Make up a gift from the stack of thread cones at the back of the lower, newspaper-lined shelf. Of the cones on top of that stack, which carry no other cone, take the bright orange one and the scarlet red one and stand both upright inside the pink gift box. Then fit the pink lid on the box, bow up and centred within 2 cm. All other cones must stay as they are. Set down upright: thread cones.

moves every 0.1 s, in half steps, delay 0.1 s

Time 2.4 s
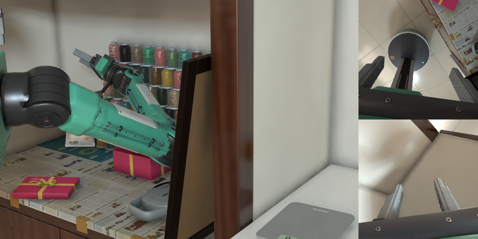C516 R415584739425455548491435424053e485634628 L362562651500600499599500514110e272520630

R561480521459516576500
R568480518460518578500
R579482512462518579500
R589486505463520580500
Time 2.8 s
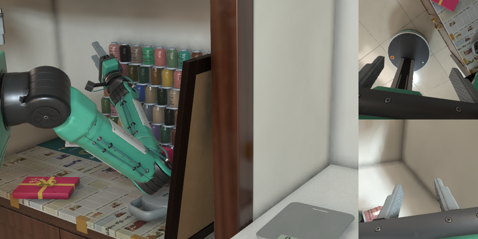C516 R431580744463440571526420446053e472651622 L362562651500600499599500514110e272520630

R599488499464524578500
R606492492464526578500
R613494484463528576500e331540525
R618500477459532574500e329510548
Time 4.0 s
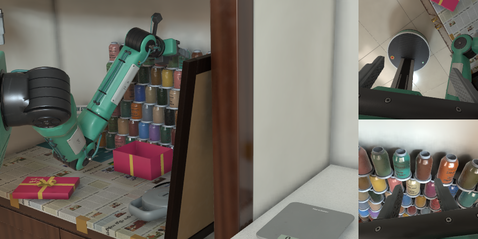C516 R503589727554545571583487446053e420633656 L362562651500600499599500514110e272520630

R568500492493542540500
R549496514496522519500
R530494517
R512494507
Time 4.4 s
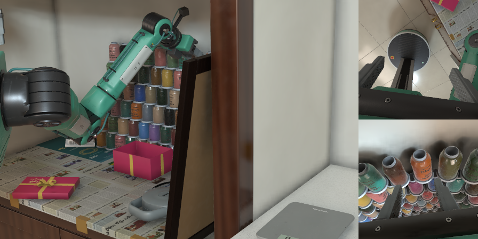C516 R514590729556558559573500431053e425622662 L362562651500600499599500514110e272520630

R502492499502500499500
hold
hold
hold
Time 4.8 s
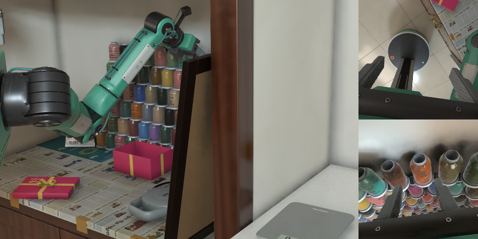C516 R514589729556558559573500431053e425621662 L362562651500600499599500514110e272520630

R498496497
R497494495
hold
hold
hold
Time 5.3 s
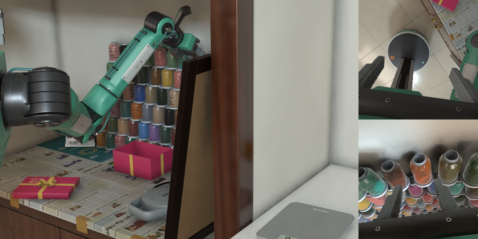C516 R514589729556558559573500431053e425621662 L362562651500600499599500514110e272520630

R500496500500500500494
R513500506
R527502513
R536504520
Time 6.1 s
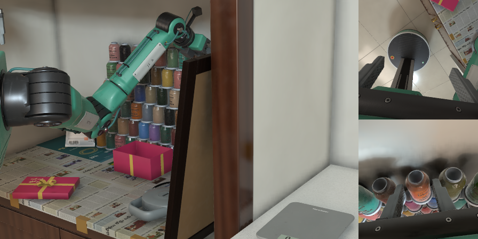C516 R524590736556558559573500431047e433617663 L362562651500600499599500514110e272520630

R516498518
R511498510
R503496501
hold
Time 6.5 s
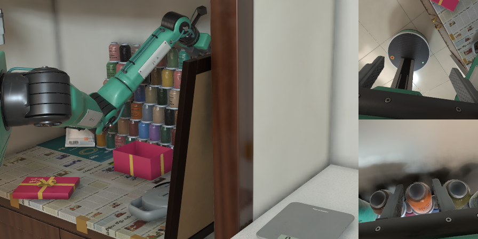C516 R527591739556558559573500431047e435615664 L362562651500600499599500514110e272520630

R496496498500500500486
R498496497
hold
hold
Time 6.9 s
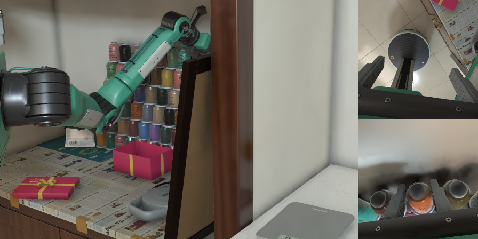C516 R527590739556558559573500431039e435615664 L362562651500600499599500514110e272520630

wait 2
R496496498502500499490
R496494498
R494484494
R487472487
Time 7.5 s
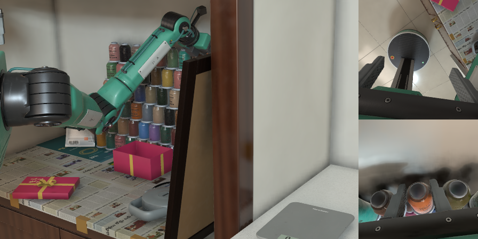C516 R527590739556557560573500431039e435615664 L362562651500600499599500514110e272520630

R468472466
R449482447
R432502442
R422520448e434546483
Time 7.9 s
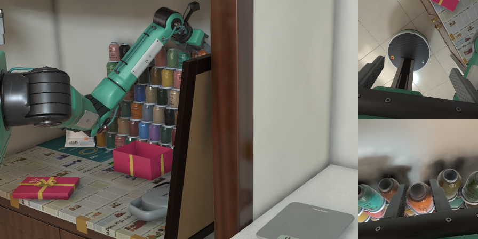C516 R517587730556557560573500431039e428619663 L362562651500600499599500514110e272520630

R425548472498498501500e434552475
R431572496498496501500e439558468
R441588516500496500500e449560464
R446590523500496500500e455556462
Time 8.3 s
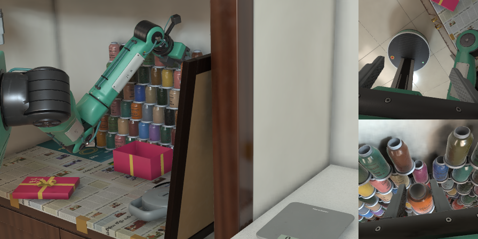C516 R503600728555557561574500433039e415631657 L362562651500600499599500514110e272520630

R448586526500496500500e457548463
R448584526500496500500
R447588524500496500500
R447586524500494500500
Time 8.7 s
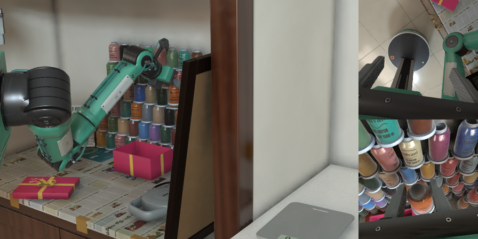C516 R493619734553557562576500435039e407641649 L362562651500600499599500514110e272520630

R448586526
R450584525500496500500
R448586526500496500500
R448584526500496500500
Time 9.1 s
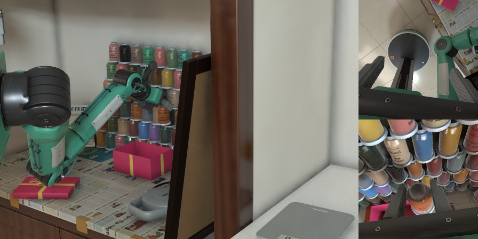C516 R482638740551558564578500437039e401648641 L362562651500600499599500514110e272520630

R448580526501496502500
R450574525
R456554521
R466536514
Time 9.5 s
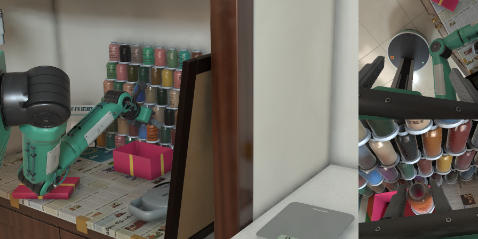C516 R472653746550558565579500439039e396651636 L362562651500600499599500514110e272520630

R481516507
hold
R499498498500498500500
hold
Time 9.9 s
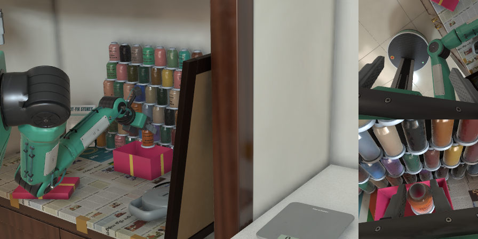C516 R470656747550558565579500439039e396651636 L362562651500600499599500514110e272520630

hold
R504516491
R506538487
R506562487
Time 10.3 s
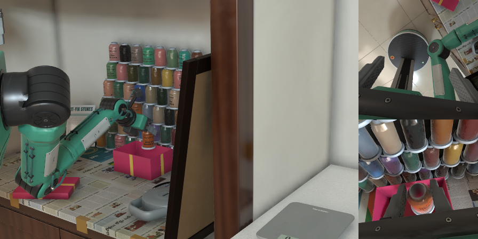C516 R471660746549558565580500439039e396653634 L362562651500600499599500514110e272520630

R505574490
R503574493
R500566496
R498546497
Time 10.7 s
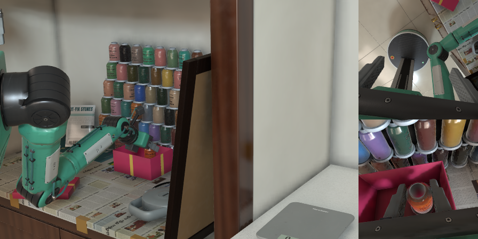C516 R471675745549558565580500439039e398657629 L362562651500600499599500514110e272520630

R500530496
R501514497
R499502498500502500511
R499502498
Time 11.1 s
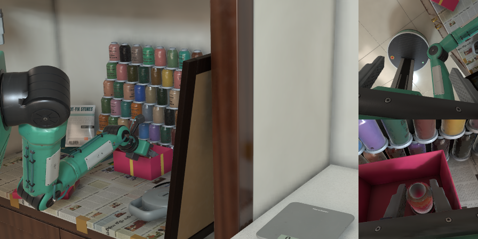C516 R471679745550557565579500439047e398658628 L362562651500600499599500514110e272520630

R499500498500500500500
hold
hold
R499494498
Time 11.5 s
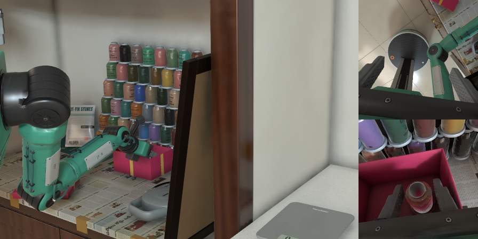C516 R471680745550558565579500439050e398658628 L362562651500600499599500514110e272520630

hold
hold
hold
R501478497
R501454497500500500503
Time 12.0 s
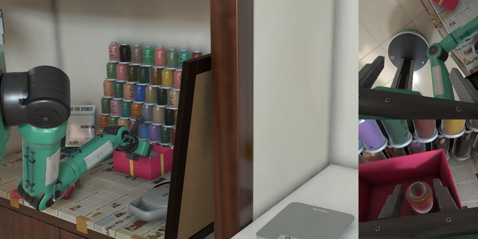C516 R471680745550558565579500439050e398658629 L362562651500600499599500514110e272520630

R499426498e488480522
R501408497
R513398487500498500500
R528402473
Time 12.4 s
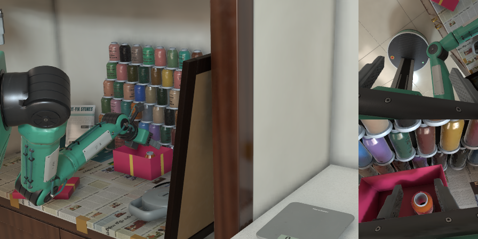C516 R472664745550558565579500439053e396654633 L362562651500600499599500514110e272520630

R547418455500496500500
R560428445502494499500
R564434440500492500500
R564434437500494500500
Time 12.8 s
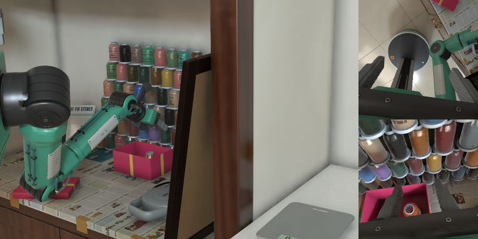C516 R482647735547557567582500442053e402655634 L362562651500600499599500514110e272520630

R563436439500494500500
R566436439500494500500
R566434439500494500500
R564434437500494500500
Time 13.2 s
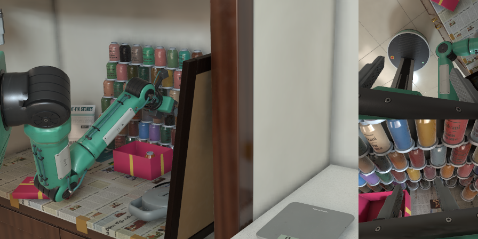C516 R495634723544558569584500446053e413655637 L362562651500600499599500514110e272520630

R564434437500492500500
R563436439500492500500
R564434437500494500500e566476525
R564434437500494500500
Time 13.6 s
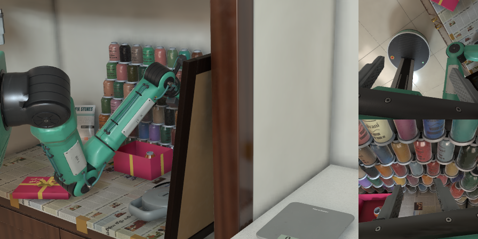C516 R509621710540558571587500451053e427651641 L362562651500600499599500514110e272520630

R563436439500494500500
R563436439500494500500
R563434439500494500500
R561434440500494500500
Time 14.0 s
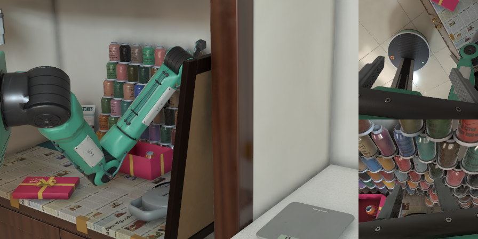C516 R523608698537558573589500455053e444644645 L362562651500600499599500514110e272520630

R564434440502494499500
R562436449500494500500
R561440473500494500500
R556448498
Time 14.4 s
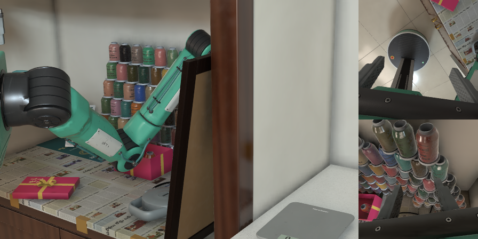C516 R536595687533558575591500459053e461634646 L362562651500600499599500514110e272520630

R542464521
R523480533e512474511
R508490523e499486510
hold
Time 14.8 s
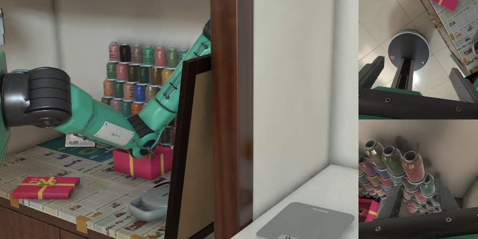C516 R544589692532558575592501460053e466627648 L362562651500600499599500514110e272520630

R498496497
hold
R500498500500500500494
R502502515
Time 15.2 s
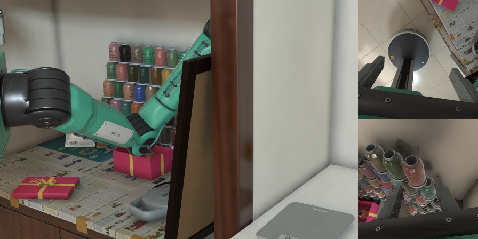C516 R544589692533557575592500460053e466627648 L362562651500600499599500514110e272520630

R505506530
R508506538
R508504538
R510500534
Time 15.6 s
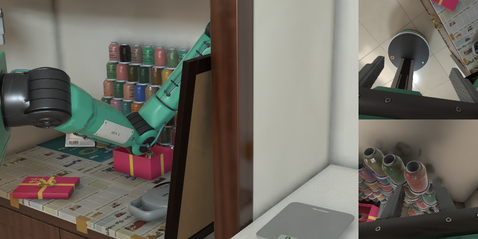C516 R546590699533558575592500460047e466626649 L362562651500600499599500514110e272520630

R511498529
R511496524
R509496525
R505498516
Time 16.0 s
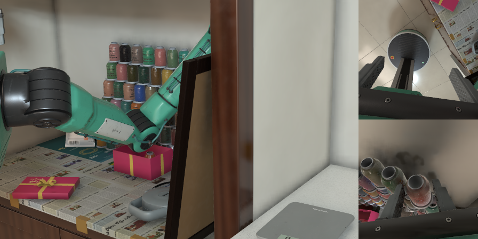C516 R549591705533558575592500460047e467624650 L362562651500600499599500514110e272520630

hold
R498498497
R498498497500500500486
hold
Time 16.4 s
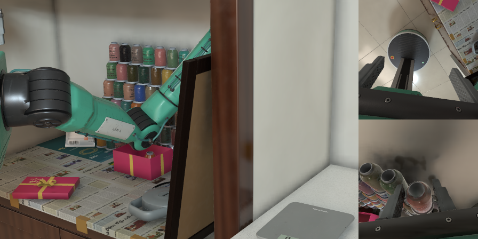C516 R549591707533558575592500460041e467624650 L362562651500600499599500514110e272520630

hold
hold
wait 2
R495482492500500500490
R489468483
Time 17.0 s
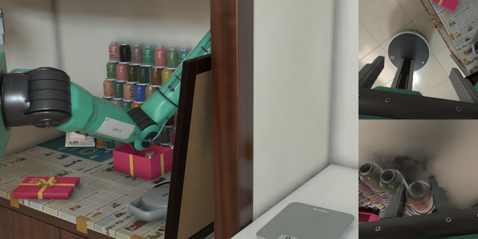C516 R549590706533558575592500460040e467623650 L362562651500600499599500514110e272520630

R479468456
R465480430
R444502431e469536496
R425522453500500500500e447548498
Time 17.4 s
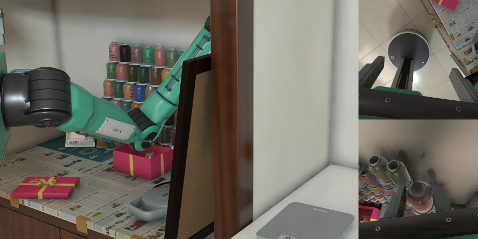C516 R542587695533557575591500460040e465626649 L362562651500600499599500514110e272520630

R416542494500502500500e428556499
R418554531500504500500e419558495
R422558552500504500500e416552494
R423558558500504500500
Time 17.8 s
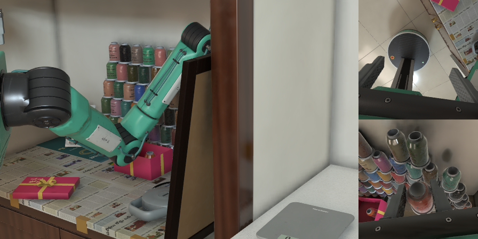C516 R526597700535557574590500457040e449637649 L362562651500600499599500514110e272520630

R423556558500504500500
R424556556500504500500
R424558556500504500500
R423558558500504500500
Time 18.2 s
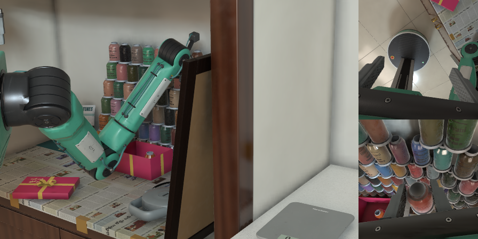C516 R511610712537558573589500455040e433646645 L362562651500600499599500514110e272520630

R423556558
R424556556502504499500
R424558556502504499500
R423558558500504500500
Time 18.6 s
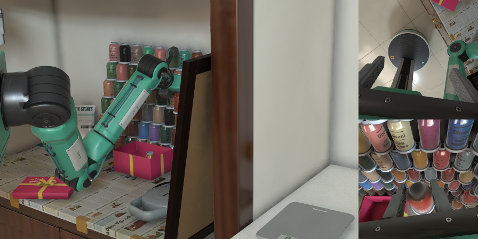C516 R495622725539557572588500452040e419652641 L362562651500600499599500514110e272520630

R425556557500504500500e438504488
R424556556500504500500
R422556557500504500500
R427554556500504500500
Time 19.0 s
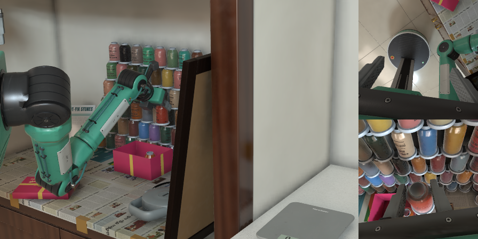C516 R479635738542558570586500449040e406652638 L362562651500600499599500514110e272520630

R427556556500504500500
R425556557
R427558554503502501500
R432556550503502501500
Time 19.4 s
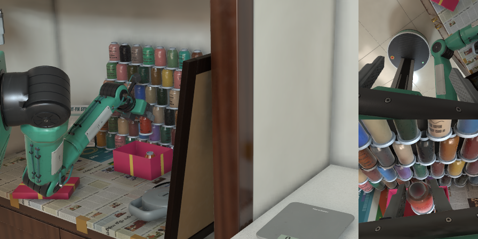C516 R464647750543557570585500447040e399651637 L362562651500600499599500514110e272520630

R448548538500502500500
R464536525
R482520509
hold
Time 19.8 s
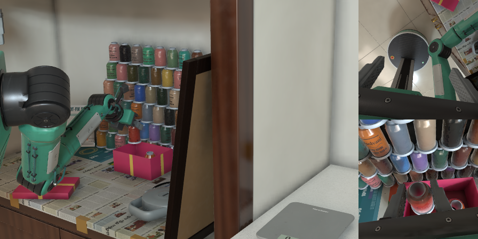C516 R456656757544557569584500446040e396651636 L362562651500600499599500514110e272520630

hold
hold
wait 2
R502496499
R503496498
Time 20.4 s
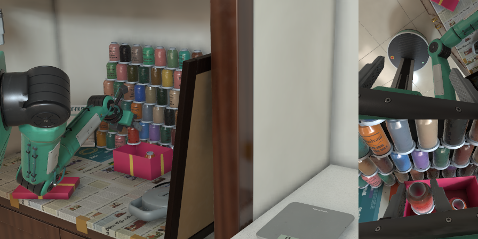C516 R456656757544558569585500447040e396651636 L362562651500600499599500514110e272520630

hold
hold
hold
R499518498
R499542498
